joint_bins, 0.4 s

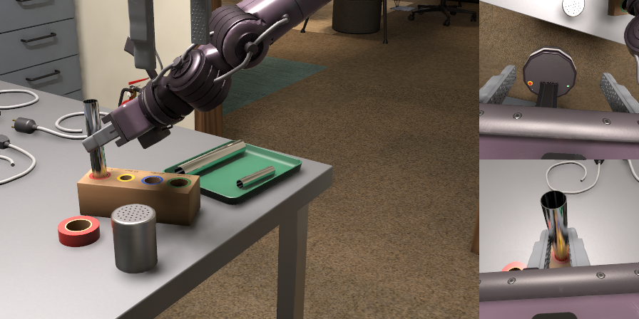R joints 93 35 -124 82 -16 -34 -53, 732 -194 113, 84 0 -55, 0 -100 0, 21. L joints 128 -5 -115 70 -78 44 161, 510 -48 312, 0 0 -100, 0 -100 0, 110. Torso joints 789. Camera 154 575 482, 38 -84 -39, -91 -41 0

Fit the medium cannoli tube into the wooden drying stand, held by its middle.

121 132 128 132 147 117 116 0 129 127 128 127 127 130 127 255 125
